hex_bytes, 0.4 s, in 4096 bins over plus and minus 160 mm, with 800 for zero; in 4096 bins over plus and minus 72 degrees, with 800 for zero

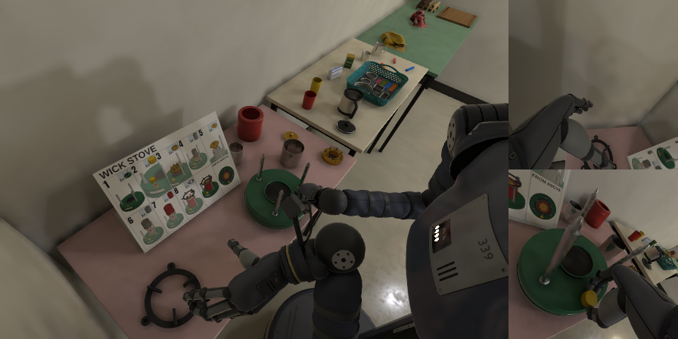R 240 782 493, 0 100 1, -14 -1 99, 23, tips 8 27 123, 24 65 125, 6 65 125, -10 43 56, -22 42 51. L -26 487 165, -64 64 42, 54 0 84, 96, tips 15 12 123, 21 -106 124, 4 -106 125, -13 -107 122, -28 -104 102. Camera 1621, 7 77 63, 100 -10 0

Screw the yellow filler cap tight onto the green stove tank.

80980B8017FF806374AC18097CB8028028308017FF83180A800800800800800800800801800800800800000800800800800800800800800800800800800800800800
